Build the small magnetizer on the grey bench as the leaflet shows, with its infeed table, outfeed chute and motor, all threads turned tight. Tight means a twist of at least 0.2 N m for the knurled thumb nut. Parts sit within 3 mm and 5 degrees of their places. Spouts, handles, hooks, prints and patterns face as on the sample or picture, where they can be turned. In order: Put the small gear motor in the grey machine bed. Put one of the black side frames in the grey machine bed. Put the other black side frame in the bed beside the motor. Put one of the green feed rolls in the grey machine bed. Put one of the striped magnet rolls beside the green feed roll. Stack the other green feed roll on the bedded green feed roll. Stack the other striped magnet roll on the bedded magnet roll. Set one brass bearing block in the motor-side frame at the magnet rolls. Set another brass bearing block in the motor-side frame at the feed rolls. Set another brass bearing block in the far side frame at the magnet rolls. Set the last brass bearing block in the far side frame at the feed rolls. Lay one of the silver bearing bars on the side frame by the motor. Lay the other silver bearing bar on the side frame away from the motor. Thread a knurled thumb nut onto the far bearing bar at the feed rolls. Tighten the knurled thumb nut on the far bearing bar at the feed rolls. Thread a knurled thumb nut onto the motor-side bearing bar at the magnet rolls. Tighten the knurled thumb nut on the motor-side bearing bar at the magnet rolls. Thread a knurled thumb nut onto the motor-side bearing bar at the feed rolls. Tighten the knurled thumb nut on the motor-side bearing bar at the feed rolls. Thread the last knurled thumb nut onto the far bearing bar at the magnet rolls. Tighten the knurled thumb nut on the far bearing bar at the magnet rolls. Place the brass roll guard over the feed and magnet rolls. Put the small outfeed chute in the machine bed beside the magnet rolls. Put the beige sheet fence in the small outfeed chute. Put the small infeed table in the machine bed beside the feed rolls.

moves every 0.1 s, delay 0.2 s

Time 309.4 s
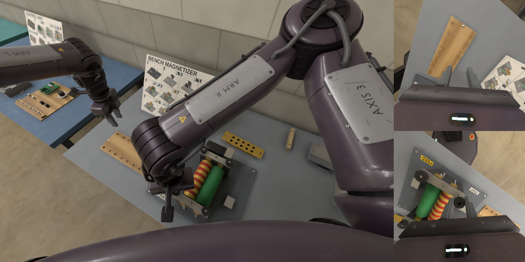C554 R486632285500600500401500486026e546531313 L420631356500600500508500600036e404532288

R501506498501500501500
R501507498
R501506498
hold
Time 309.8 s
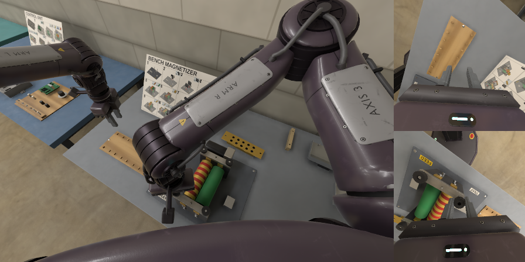C554 R486633285500600500401500486026e545532313 L420631356500600500508500600036e404532288

hold
hold
R501503499
R501507499
hold
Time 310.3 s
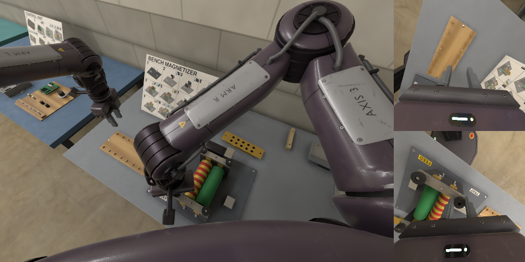C554 R486635285500600500401500486026e545533313 L420631356500600500508500600036e404532288

hold
R501501499500523500490e501504501
R501501498500546501500
R501501498500554501500
